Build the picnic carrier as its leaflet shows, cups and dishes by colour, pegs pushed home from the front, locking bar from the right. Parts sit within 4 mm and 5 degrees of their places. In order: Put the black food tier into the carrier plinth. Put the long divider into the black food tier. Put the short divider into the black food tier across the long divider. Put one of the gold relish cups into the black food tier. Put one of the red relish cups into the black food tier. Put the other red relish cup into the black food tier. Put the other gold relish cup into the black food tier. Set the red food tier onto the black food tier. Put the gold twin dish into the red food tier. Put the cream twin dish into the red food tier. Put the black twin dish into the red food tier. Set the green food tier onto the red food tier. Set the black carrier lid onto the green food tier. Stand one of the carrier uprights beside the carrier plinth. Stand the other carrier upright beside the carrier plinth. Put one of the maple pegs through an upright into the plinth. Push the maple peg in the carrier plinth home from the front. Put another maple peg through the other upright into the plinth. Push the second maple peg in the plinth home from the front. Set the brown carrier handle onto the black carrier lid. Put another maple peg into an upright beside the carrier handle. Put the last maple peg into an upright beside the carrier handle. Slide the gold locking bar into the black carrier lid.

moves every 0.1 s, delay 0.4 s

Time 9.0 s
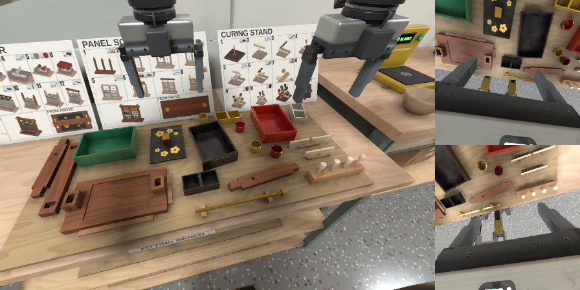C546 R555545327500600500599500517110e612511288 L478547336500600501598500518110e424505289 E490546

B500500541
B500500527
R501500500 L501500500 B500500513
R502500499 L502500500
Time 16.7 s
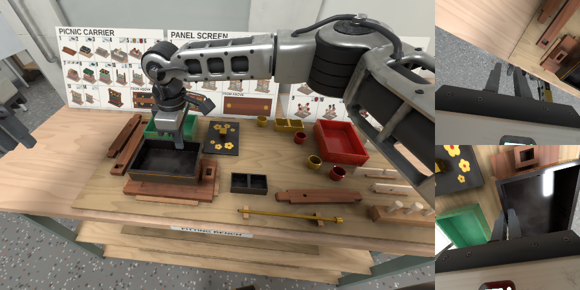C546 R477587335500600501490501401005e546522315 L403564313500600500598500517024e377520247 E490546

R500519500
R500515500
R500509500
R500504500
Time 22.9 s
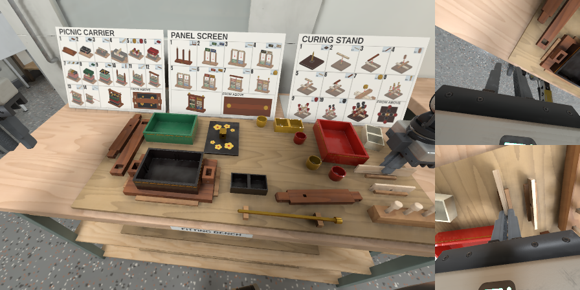C546 R617599323500600500489500401004e629529254 L403565313500600500598500518024e377520247 E490546

R441493499
R441494499e491493530 Le501500500
R441495499e487491533
R441495500e483489538
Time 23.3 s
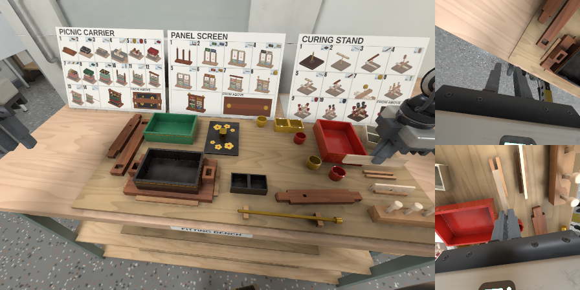C546 R597588323501600500489500401004e629528258 L403565313500600500598500518024e377520247 E490546

R441498499
R441498500
R441500499
R441500500
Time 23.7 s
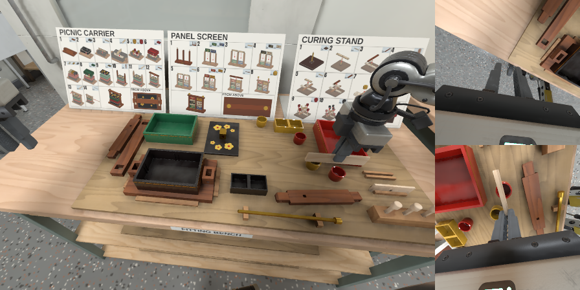C546 R575586323501600500490500401004e625526269 L403565313500600500598500517024e377520247 E490546

R442500500e461494539
R442500499e456491536
R441500499e452494533 Le500497499
R441499500
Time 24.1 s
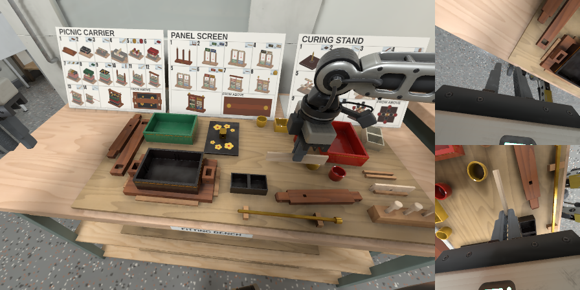C546 R545586323501600500489500401004e610522292 L403565313500600500598500518024e377520247 E490546

R441499499
R441500499
R441500500
R441500500
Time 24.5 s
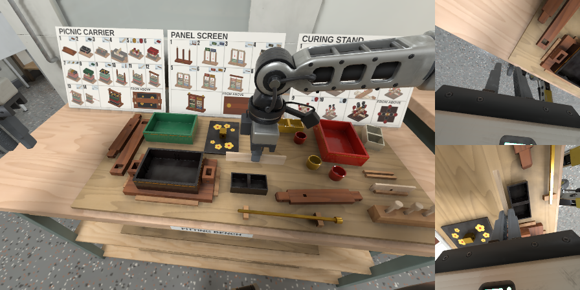C546 R523586323501600500489500401004e594519304 L403564313500600500598500518024e377520247 E490546

R442500499
R447500499
R456500500
R469500500
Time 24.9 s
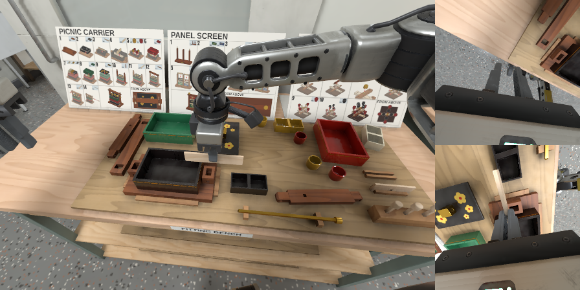C546 R493586323501600500489500401004e564520315 L403564313500600500598500518024e377519247 E490546

R482500500
R492500501
hold
hold
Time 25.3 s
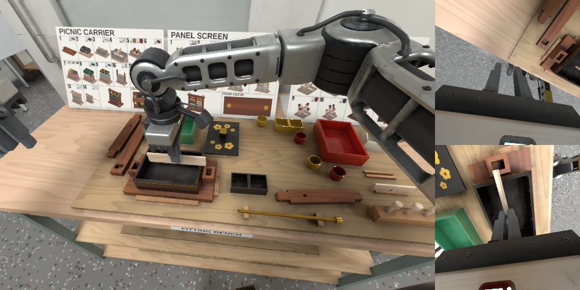C546 R475586322500600499489500401004e548521315 L403564313500600500598500518024e377519247 E490546

hold
hold
R500504500
R500508500
R500509500
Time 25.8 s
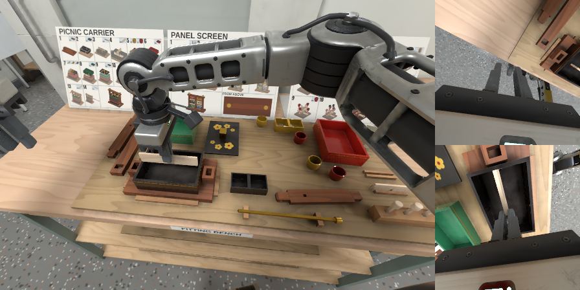C546 R472586322500600500489500401004e543522314 L403564313500600500598500517024e377519247 E490546

R500510500
R500514500
R500517500
R500516500e497506500
R500514500e498504500
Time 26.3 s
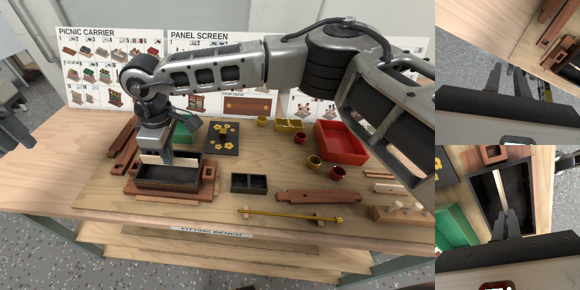C546 R472589322500600500489500401004e542524314 L403564313500600500598500518024e377519247 E490546

R500509500
R500505500
hold
hold
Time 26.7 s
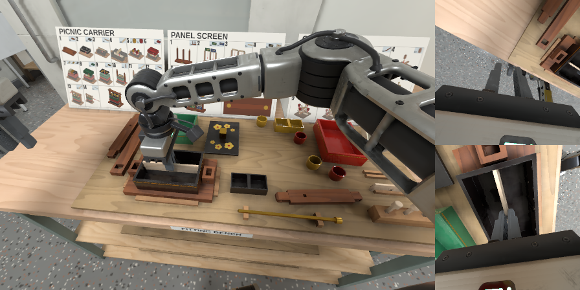C546 R472595322500600500489500401004e542527314 L403565313500600500598500518024e377519247 E490546

R500501500500500500518
hold
hold
hold
